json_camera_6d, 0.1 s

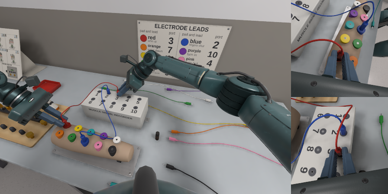R -114 -22 592, -69 56 45, -7 -68 73, 13. L -290 84 453, 67 60 43, -10 66 -75, 13. Base. Head 0 42. Camera 484, 0 -74 -67
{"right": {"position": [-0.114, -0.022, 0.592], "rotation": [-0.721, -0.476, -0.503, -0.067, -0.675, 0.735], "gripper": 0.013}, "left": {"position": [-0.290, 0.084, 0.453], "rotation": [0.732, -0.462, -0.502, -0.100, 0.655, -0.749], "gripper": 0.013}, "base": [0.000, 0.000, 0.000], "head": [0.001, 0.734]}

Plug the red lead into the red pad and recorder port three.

{"right": {"position": [-0.113, -0.023, 0.591], "rotation": [-0.721, -0.478, -0.501, -0.067, -0.672, 0.738], "gripper": 0.028}, "left": {"position": [-0.290, 0.083, 0.452], "rotation": [0.731, -0.463, -0.502, -0.100, 0.655, -0.749], "gripper": 0.028}, "base": [0.000, 0.000, 0.000], "head": [0.001, 0.734]}
